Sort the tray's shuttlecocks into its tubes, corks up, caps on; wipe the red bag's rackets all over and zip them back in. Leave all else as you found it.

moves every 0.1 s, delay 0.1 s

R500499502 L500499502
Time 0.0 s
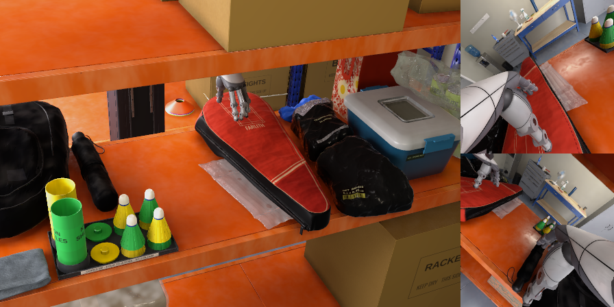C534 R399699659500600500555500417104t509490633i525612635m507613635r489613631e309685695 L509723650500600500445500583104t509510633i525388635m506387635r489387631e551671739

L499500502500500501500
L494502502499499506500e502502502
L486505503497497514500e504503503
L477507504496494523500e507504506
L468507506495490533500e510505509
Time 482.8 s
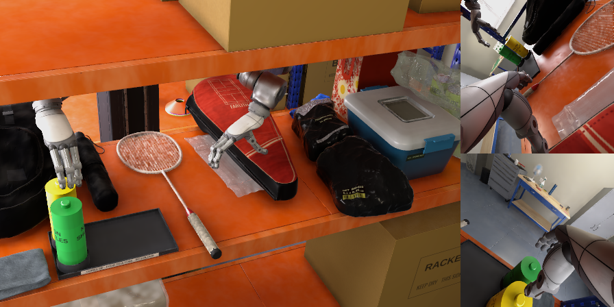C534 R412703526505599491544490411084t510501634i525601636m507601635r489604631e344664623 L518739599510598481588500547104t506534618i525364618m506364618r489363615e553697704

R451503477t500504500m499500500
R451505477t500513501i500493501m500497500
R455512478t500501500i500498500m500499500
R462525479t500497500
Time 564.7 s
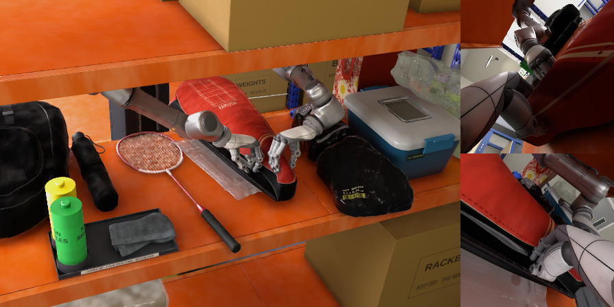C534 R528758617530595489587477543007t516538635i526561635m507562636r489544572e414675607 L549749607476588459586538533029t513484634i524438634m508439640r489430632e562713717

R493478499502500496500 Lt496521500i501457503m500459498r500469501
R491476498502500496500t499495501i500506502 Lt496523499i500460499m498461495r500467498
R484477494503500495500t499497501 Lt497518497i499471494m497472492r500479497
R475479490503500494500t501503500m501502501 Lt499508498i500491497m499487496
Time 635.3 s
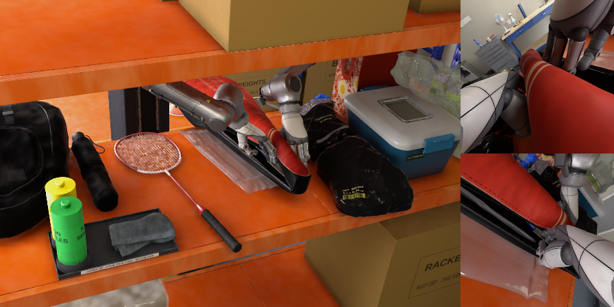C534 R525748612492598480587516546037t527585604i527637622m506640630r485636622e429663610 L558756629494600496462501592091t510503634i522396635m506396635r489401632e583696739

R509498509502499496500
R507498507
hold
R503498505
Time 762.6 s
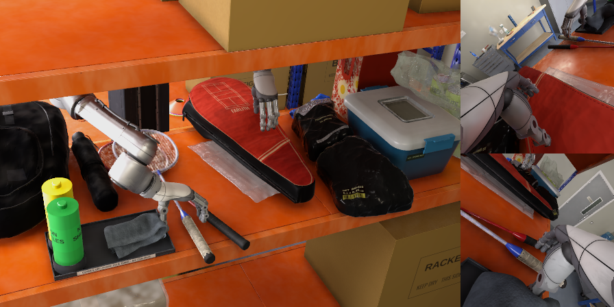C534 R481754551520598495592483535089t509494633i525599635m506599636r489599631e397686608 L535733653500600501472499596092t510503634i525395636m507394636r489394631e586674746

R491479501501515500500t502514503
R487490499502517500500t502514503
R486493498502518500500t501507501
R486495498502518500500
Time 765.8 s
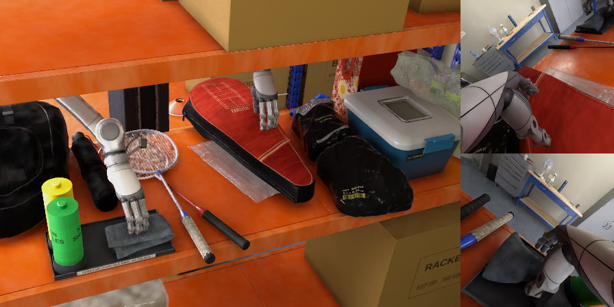C534 R449752544504600491545490411080t511503634i525599635m506599636r489599631e369669620 L535733653500600500472500596092t510503634i525395636m507394636r489394631e586674746

R499516499
R499515499
R499514500
R500508501
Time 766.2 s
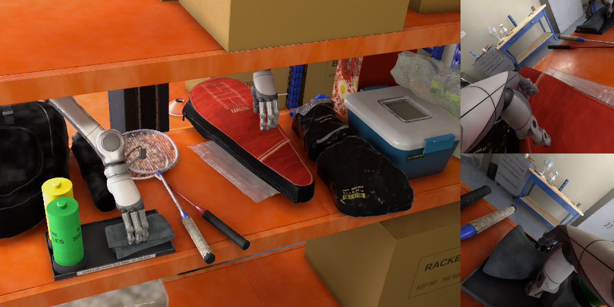C534 R449760543504600491545490411080t511503634i525599635m506599636r489599631e371673618 L535733653500600500472500596092t510503634i525395636m507394636r489394631e586674746

hold
hold
R500500501
Rt500502500i500496500m500497500r500496500
Rt501504500i500495500m500495500r500495500
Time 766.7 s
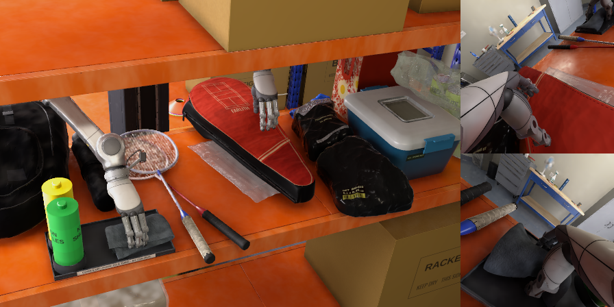C534 R449762543504600491545490411080t511503634i525598635m506599636r489599631e371674618 L535733653500600500472500596092t510503634i525395636m507394636r489394631e586674746

Ri500495500r500495500
Ri500495500m500495500r500495500
Rt501505500i500495500m500495500r500495500
Ri500495500m500495500r500495500
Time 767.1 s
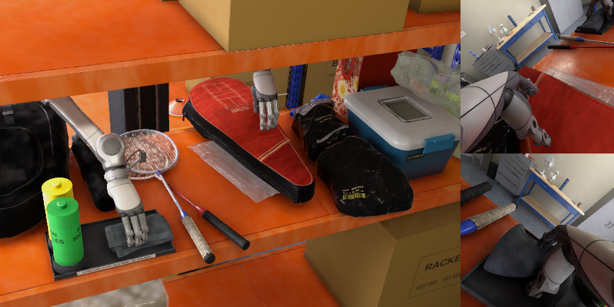C534 R449762543504600492545491411073t511503634i525592635m506593636r489593631e371674618 L535733653500600500472500596092t510503634i525395636m507394636r489394631e586674746

Rt501506500i500495500m500495500r500495500
Rt501506500i500495500m500495499r500495500
Rt501507500i500495500m500495499r500495500
Rt501507500i500495500m500495500r500495500
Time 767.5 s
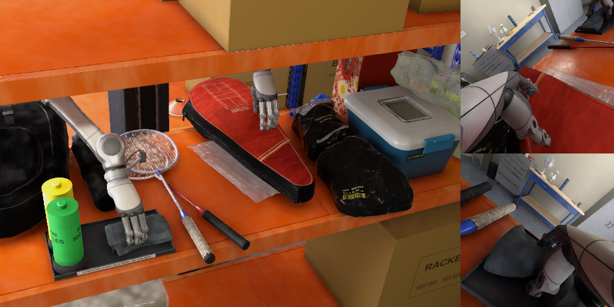C534 R449762543504600492545491411064t511506634i525586635m506586635r489587631e371674618 L535733653500600500472500596092t510503634i525395636m507394636r489394631e586674746

Rt501507500i500495500m500496500r500495500
Rt501507500i500495500m500496500r500495500
Rt501507501i500495500m500495500r500495500
Rt501507500i500495500r500495500
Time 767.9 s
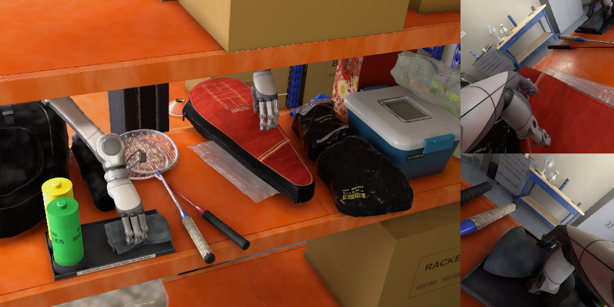C534 R449762543504600491545490411054t512511633i525581635m506581635r489581631e371674618 L535733653500600500472500596092t510503634i525395636m507394636r489394631e586674746

Ri500495500m500496500r500495500
Rt501506500i500495500m500495500r500495500
Rt501506500i500495500r500495500
Ri500495500m500495500r500495500
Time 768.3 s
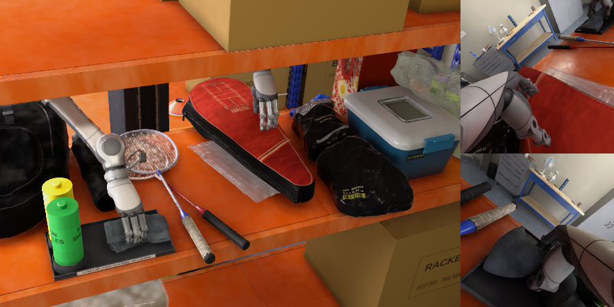C534 R449762543504600491545490411044t513515634i525575636m506575635r489575631e371674618 L535733653500600500472500596092t510503634i525395636m507394636r489394631e586674746

Rt501506500i500494500m500495500r500495500
Rt501506500i500494500m500495500r500495500
Rt501506500i500494500m500495500r500495500
Rt501507500i500493500m500495500r500495500
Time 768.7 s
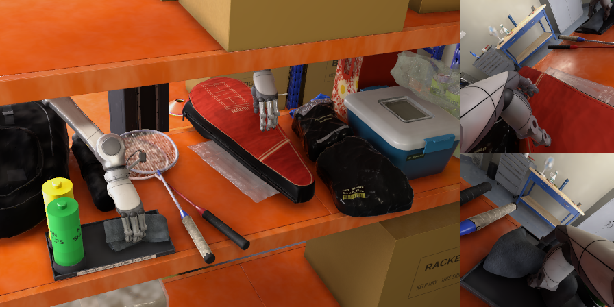C534 R449762543504600491545490411034t513519634i525569636m506570635r489569631e371674618 L535733653500600500472500596092t510503634i525395636m507394636r489394631e586674746

Rt501507500i499493499m500495500r500495500
Rt501507500i499492499m500495500r500494500
Rt501508500i499492499m500494500r500494500
Rt501509500m500494500r500494499
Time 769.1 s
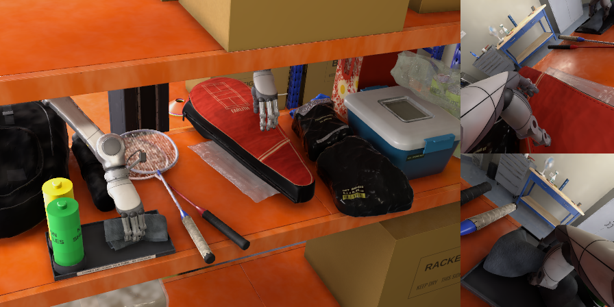C534 R449762543504600491545490411027t514521635i525563636m506565636r489564632e371674618 L535733653500600500472500596092t510503634i525395636m507394636r489394631e586674746

Rt501504499i500492499m500493499r500493499
Ri500497499m500493499r500493499
Rm500492499
Rm500493499r500494499
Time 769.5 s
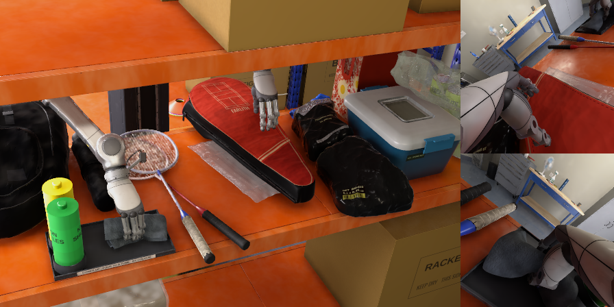C534 R449762542504600491545490411024t513520635i526561636m506560637r489558632e371674618 L536733653500600500472500596092t510503634i525395636m507394636r489394631e586674746

Rt502514498i498492497m500496497
Rt503532492i497483493m500492494
Rt506547483i495475488m499487492r500496499
Rt506549480i494474487m499485492r500492496
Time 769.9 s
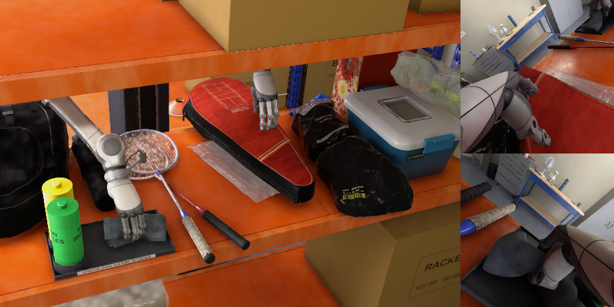C534 R449762542504600491545490411018t514525634i526558635m507559636r489556632e371674618 L535733653500600500472500596092t510503634i525395636m507394636r489394631e586674746

Rt506547480
Rt506546479i494474487m499483492
Rt506547479i493472487m498482492
Rt506547479
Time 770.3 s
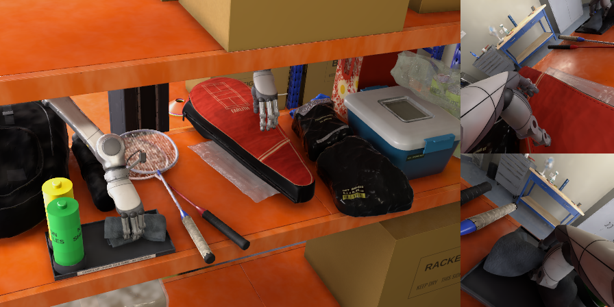C534 R449762542504600491545490411015t515527634i525557636m506559636r488555632e371674618 L535733653500600500472500596092t510503634i525395636m507394636r489394631e586674746

Rt506548478i493471486m501481491
Rt507550478i492471485
Rt507550478
Rt507551477m500481490
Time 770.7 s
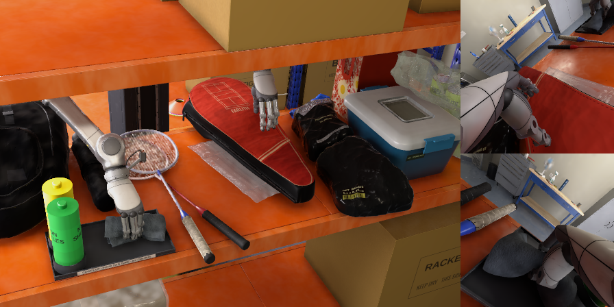C534 R449762542505599491545490411014t515526634i526555636m506557637r488554631e371674618 L535733653500600500472500596092t510503634i525395636m507394636r489394631e586674746

Rt507551477
Rt507551477
Rt507551477
Rt507551477
Rt507551477
Rt507551477
Rt507551477
Rt507551477
Rt507551477
Rt507551477
Rt507551477
Rt507551477
Rt507551477
Rt507551477
R500495502t507551477
R500485502t507551477
R500473502t507552477
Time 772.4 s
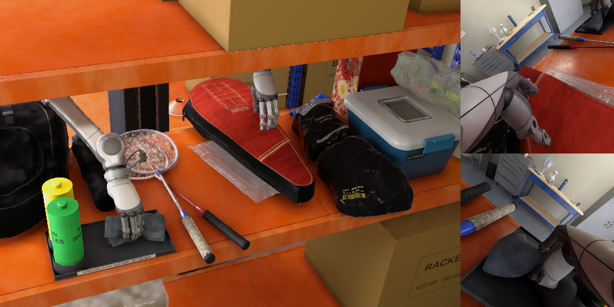C534 R449761542504599491544490411014t515526634i526555636m506557637r488554631e371674618 L535733653500600500472500596092t510503634i525395636m507394636r489394631e586674746

R500464502t507552477
R500461502t507552477
R500461502t507552477
R501466502t507552477m499480490
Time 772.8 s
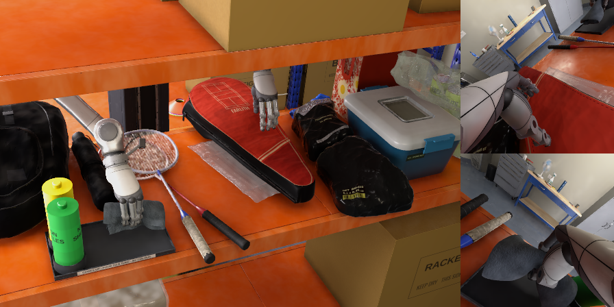C534 R449748543504599491544490411014t515526634i526555636m506557637r488554631e368668621 L535733653500600500472500596092t510503634i525395636m507394636r489394631e586674746

R501473501t507552477e500489503
R500482501t507552476
Rt507552476
Rt507553476
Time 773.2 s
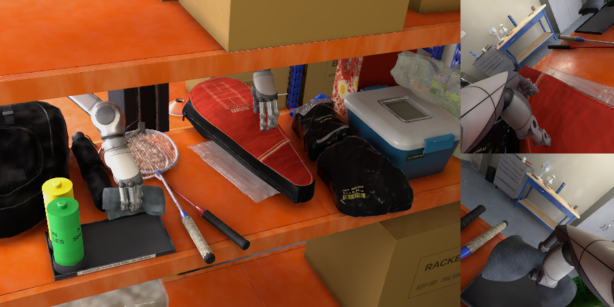C534 R449737543505599491544490411014t514526635i526555636m507556638r488554631e367664623 L535733653500600501472500596092t510503634i525395636m507394636r489394631e586674746

Rt507553476
Rt507553476
Rt507553476
Rt507553476
Rt507553476
R500498502500499500500t507553476e500506498
Rt507553476e498511498
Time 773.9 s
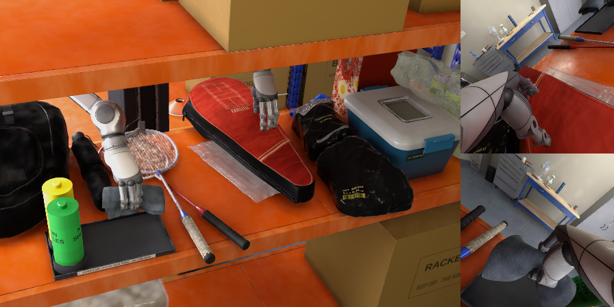C534 R449737543504599491544490411014t515526635i526555636m507557638r488554631e367664623 L535733653500600500472500596092t510503634i525395636m507394636r489394631e586674746

Rt507553476
R500499501t507553476e501510497
Rt507553476e499510498
Rt507553476
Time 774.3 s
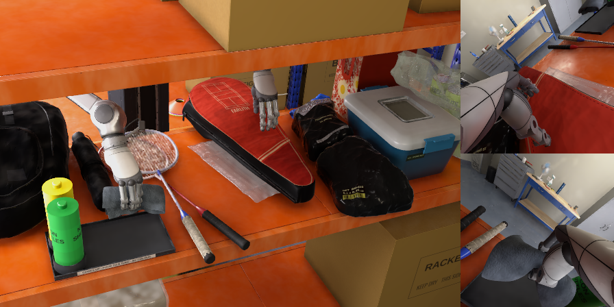C534 R449737542504600491544490411014t515526635i526555636m507557638r488554631e366667622 L535733653500600500472500596092t510503634i525395636m507394636r489394631e586674746

Rt507553476
Rt507553476
Rt507553476
Rt507553476
Rt507553476
R501498504500498500500t507553476
R505498514500492500500t507553476
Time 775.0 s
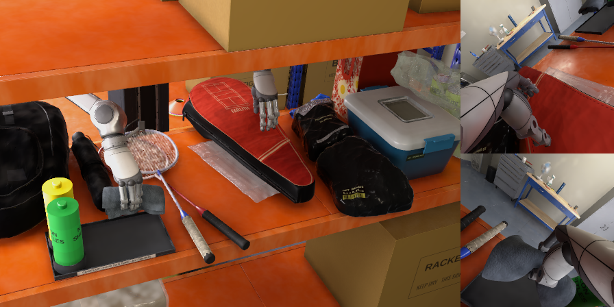C534 R449737543504600491545490411014t515526635i526555636m507557638r488554631e365668622 L535733653500600501472500596092t510503634i525395636m507394636r489394631e586674746

R510497524501486501500t507553476
R512497531503483501500t507553476
R514497533503482501500t507553476
R514498533503481501500t507552476
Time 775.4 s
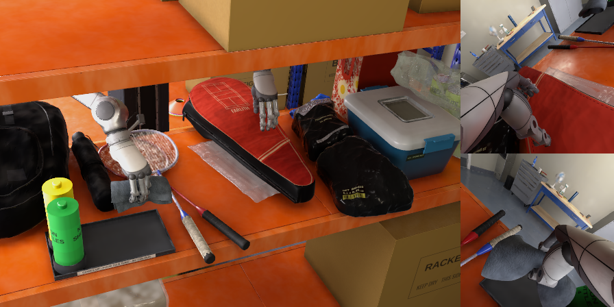C534 R453736552505600494561492421013t515526635i526555636m507556638r488554631e364667624 L535733653500600500472500596092t510503634i525395636m507394636r489394631e586674746

R514497533504480501500t507552476
R514497534504480501500t507552476
R514497534503480501500t507552476
R514498534503481501500t507552476
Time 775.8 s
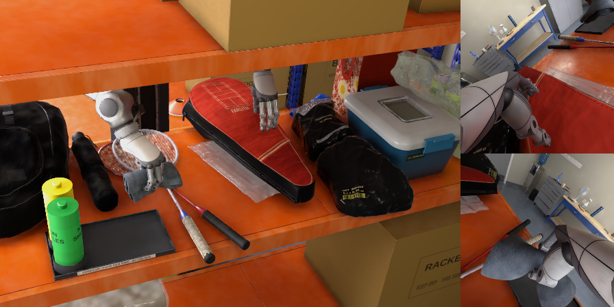C534 R460736565504600500580496440013t515527635i526555636m507556638r488553631e363665625 L535733653500600501472499596092t510503634i525395636m507394636r489394631e586674746

R515497534504481501500t507552476
R515497534504480502500t507552476
R515497534504480502500t507552476
R514498534504480501500t507552476
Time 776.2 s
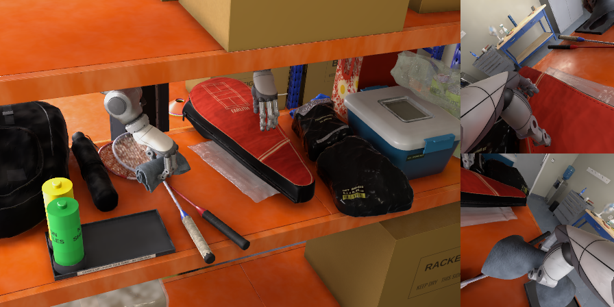C534 R466735579502600505593500463013t515527635i526555636m507556638r488553631e364665624 L535733653500600501472500596092t510503634i525395636m507394636r489394631e586674746

R515497534503480501500t507552476
R515497534503480501500t507552476
R515497534504480501500t507552476e517500491
R514498534504480502500t507552476
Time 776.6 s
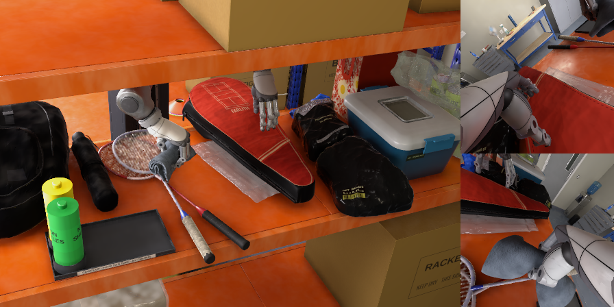C534 R473735593499600509599502490013t515527635i526555636m507556638r488553631e368665622 L535733653500600501472500596092t510503634i525395636m507394636r489394631e586674746

R515497534504480502500t507552476
R515498534504481501500t507552476
R514498533503481501500t507552476
R514498534503480501500t507552476
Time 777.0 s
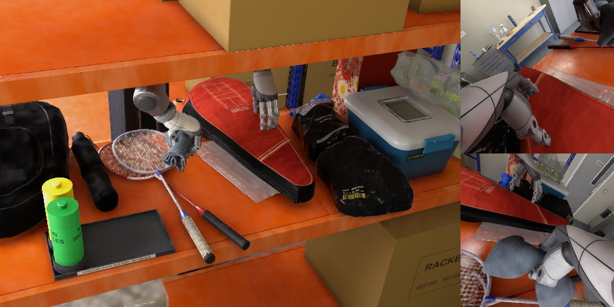C534 R479734606494599513599503517012t515527635i526555636m507556638r488552631e374666618 L536733653500600501472500596092t510503634i525395636m507394636r489394631e586674746

R515497534504480501500t507552476
R515497534504480502500t507552476
R515498534503481502500t507552476e530503490
R515498534503481501500t507552476
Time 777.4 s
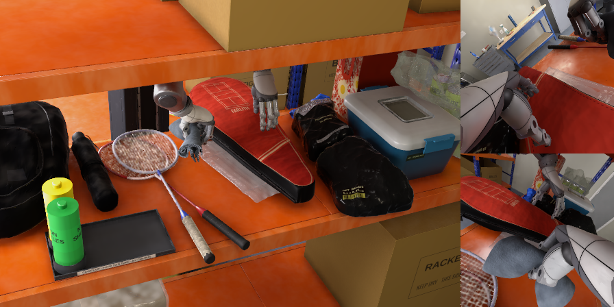C534 R486734620489598515590504543012t515528635i526555636m507556638r488552630e384668614 L535733653500600501472500596092t510503634i525395636m507394636r489394631e586674746

R514497534503480501500t507552476
R514497534504480501500t507551476
R515497534504480501500t507551476
R515498534503480501500t507551476
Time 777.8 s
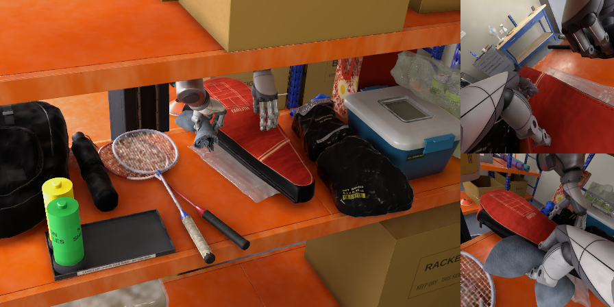C534 R492733633484597516576502566012t515528635i526555636m507556638r488552630e396670610 L535733653500600501472500596092t510503634i525395636m507394636r489394631e586674746

R514498534503481501500t507551476
R512498530503483501500t507551476e537504498
R510498524502486501500t507551476e531504499
R505498514501492501500t507551476e518505499
